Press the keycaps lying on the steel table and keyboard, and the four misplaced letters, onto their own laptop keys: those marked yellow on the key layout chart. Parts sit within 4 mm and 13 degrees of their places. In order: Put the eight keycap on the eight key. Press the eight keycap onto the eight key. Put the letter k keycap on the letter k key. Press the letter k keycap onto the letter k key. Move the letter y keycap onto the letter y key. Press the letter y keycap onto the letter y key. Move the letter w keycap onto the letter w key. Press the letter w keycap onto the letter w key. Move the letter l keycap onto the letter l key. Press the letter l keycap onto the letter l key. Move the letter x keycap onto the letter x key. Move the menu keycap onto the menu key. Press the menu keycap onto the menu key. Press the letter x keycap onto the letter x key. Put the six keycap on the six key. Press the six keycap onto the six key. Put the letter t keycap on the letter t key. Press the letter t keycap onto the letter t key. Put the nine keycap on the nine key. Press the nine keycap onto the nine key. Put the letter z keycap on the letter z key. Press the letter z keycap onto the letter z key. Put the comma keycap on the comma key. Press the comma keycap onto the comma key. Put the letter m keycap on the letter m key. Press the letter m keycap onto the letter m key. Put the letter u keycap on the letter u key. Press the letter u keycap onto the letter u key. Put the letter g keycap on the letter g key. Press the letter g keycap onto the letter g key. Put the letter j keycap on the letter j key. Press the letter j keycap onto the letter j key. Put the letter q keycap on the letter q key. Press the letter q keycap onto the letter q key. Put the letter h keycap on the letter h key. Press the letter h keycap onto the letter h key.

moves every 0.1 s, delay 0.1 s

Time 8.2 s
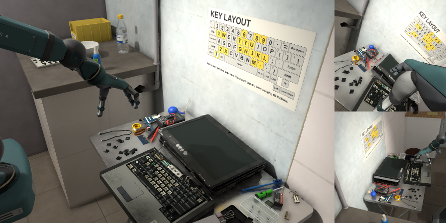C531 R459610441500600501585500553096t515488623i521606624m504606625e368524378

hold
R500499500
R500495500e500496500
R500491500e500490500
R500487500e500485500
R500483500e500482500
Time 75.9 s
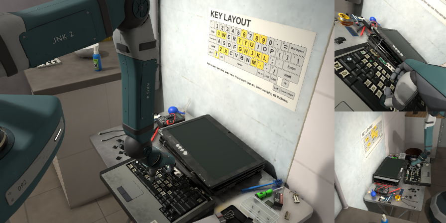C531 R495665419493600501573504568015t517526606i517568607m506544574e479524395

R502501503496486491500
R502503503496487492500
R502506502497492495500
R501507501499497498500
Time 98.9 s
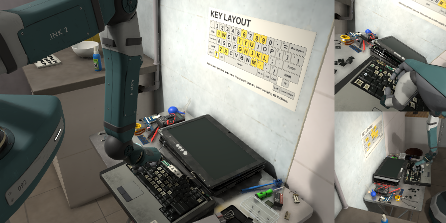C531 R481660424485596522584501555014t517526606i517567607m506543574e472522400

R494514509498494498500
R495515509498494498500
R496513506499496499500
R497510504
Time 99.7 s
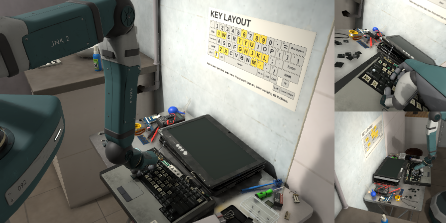C531 R479668428485597518579500562015t517526606i517567607m506544574e470530403

Rt500505500i500496500
hold
Ri500496500
Ri500496500
Rt500502500i500496500
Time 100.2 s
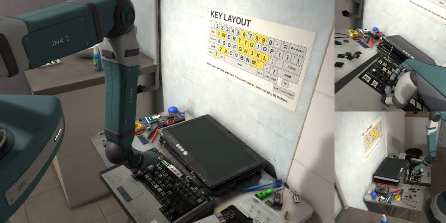C531 R479668428485597518579500562009t517530606i518564607m506543574e470530403

Ri500496500
Rt500503500i500496500
Rt500503500i500496500
Rt501500500i500499500m500500499
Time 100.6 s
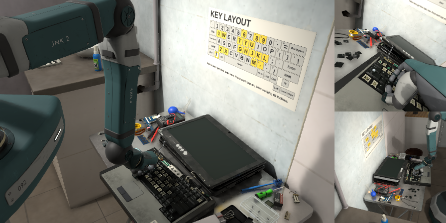C531 R479668428485597519579500561006t517531606i518561608m506543574e470530403

Ri500499499m500500498
Rt500500499m500500497
Rt500502499i500498499m500500497
Rm500500497
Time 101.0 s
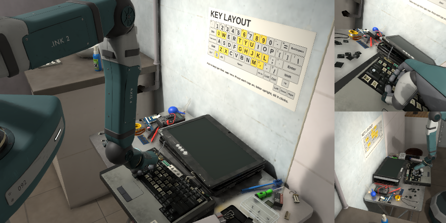C531 R479668428485597519579500561006t518531606i518561607m506544572e470530403

hold
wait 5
R500498500
R500493500
R500485499
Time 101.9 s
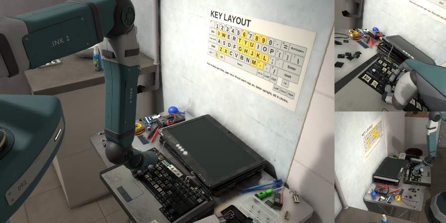C531 R479668428485597519579500562005t518532606i518561608m507544570e470529403

R500479499
R500485500
hold
hold
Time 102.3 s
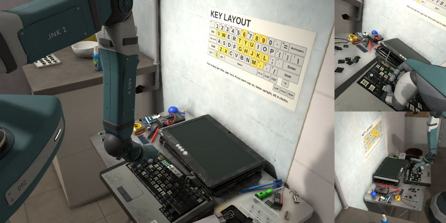C531 R479661428485597519579500561005t518532606i518561608m507544570e469523402

hold
R511508516503502500500
R520515530505504500500
R515511522
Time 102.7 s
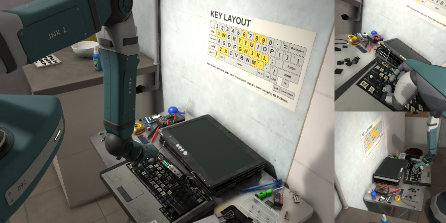C531 R481662431486597520580499561005t518532606i518561608m507544570e470524402

R506503508501501500500
R501499500
hold
hold
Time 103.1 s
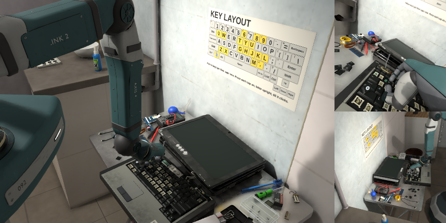C531 R485665437486596523581498559005t518532606i518561608m507544570e470528403

hold
hold
R500504500500499500500
R500508501499498499500
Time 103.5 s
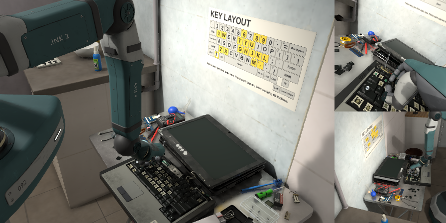C531 R485665437486596523581498559005t518532606i518561608m507544570e470528403

R500507500
R500505499
hold
R500501500
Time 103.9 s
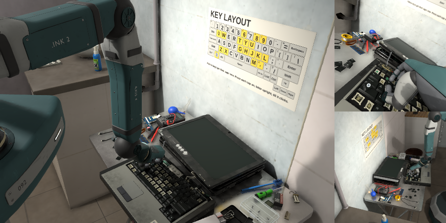C531 R485668437486597522580498560005t518532606i518561608m507544570e470531403

hold
hold
Rt499500500i500498499
Rt500499500i500499500
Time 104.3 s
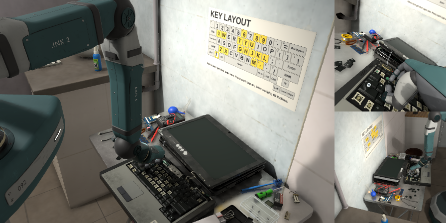C531 R485668437486597522580498560005t518532606i518561608m507544570e470531403

Rt500497501i500502500
Rt500495501i499505500
Rt500493501i499507500m500500501
Rt499493501m500500503
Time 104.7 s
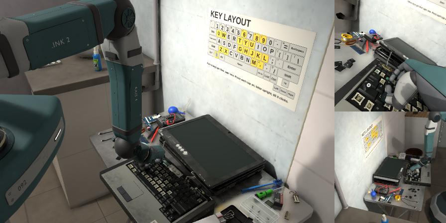C531 R485668437486597522580498560007t518531606i518563608m507544570e470531403

Rt499494501m500500504
Rt499495501
Rt499496501
hold
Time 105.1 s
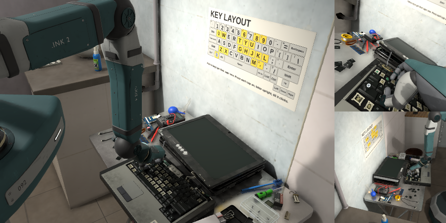C531 R485668437486597522580498560016t517525606i517568608m507543573e470531403

R499499499m500500501
R499495499499500501500
R497493497498501503500t499499501
R492494494496503506500t500502500
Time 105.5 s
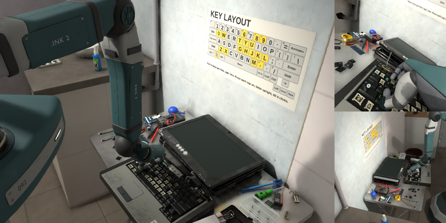C531 R485666436485597521580499560018t517522607i517568608m507543574e470529403

R492497494496503506500t500503500
R496499497
R499499500499500501500t500502500
hold
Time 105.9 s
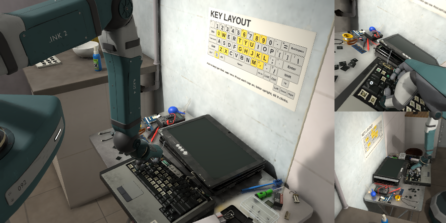C531 R482665434480596518582507557016t517525607i517568608m507543574e469526403

R500500500
hold
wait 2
R497502499
R495505498
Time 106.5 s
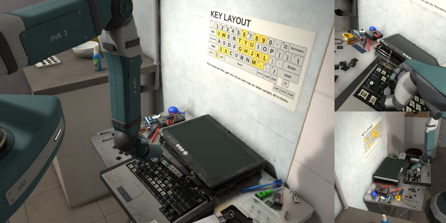C531 R482665434479596517582507557015t517526607i517568608m507543574e469525403

R496505498
R498503499
R499502500
hold
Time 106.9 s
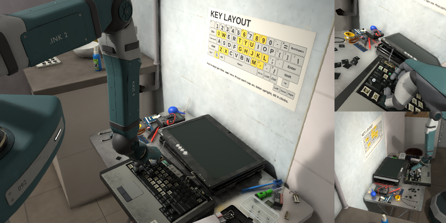C531 R480667434479596518582507557015t517526607i517568608m507543574e469527403

R500501500
R500501500
R500501500
R500501500
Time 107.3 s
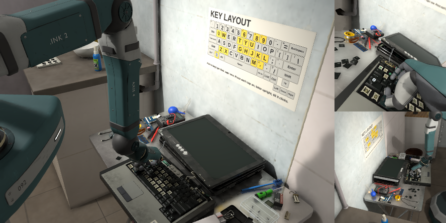C531 R480667434479596518582507557015t517526607i517568608m507543574e469528404

hold
hold
R499499500
R500496500
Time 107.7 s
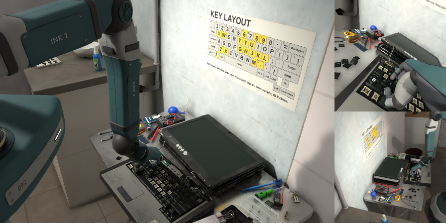C531 R481668434479596518582507557015t517526607i517568608m507543574e469528403

R502494501
R504494501
R503496501
hold
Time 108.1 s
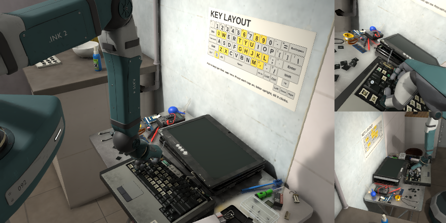C531 R482665434479596517582507557015t517526607i517568608m507543574e469526403

hold
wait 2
R498481498497505506500t499489502i498512502
R494464496493510512500t498485510i498517513
R491469495490514517500t498483513
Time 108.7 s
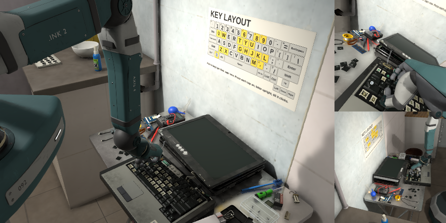C531 R481662434476596516583511555018t517524607i517570608m507543574e468521402

R490484495487517519500
R490495494485519519500t498495505i500504503
R489501494484519518500
R489505494483519516500t499500501
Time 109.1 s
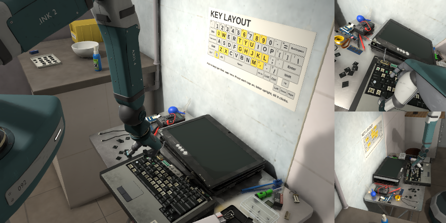C531 R476653432455589509587541529042t514507620i515586621m507543574e466509400

R490508494483518514500t501499500
R494506496489512508500
hold
Rt501499500
